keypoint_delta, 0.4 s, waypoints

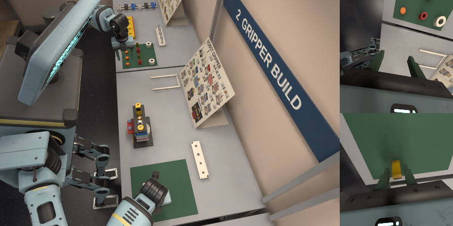R -29 923 181, 0 100 -1, 97 0 24, 36. L -226 801 938, 1 100 0, 98 -1 18, 64. Base. Camera 971, 2 82 57, 100 -3 0

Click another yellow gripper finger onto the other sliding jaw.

R499511500501500500501500500 L500500500 B500500500
